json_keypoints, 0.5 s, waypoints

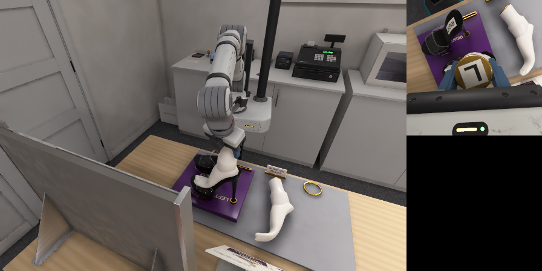R 646 70 271, -38 13 -92, 43 90 -4, 48. Base. Camera 1154 132 702, -77 -22 -59, -26 96 -2
{"arm": {"points": [691.2, 54.0, 381.3, 631.6, 39.1, 272.7, 660.7, 101.0, 269.7]}, "base": [0.0, 0.0, 0.000]}

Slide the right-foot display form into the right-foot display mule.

{"arm": {"points": [691.0, 53.2, 380.5, 627.0, 29.2, 272.4, 664.6, 109.2, 268.6]}, "base": [-0.1, 0.0, 0.000]}
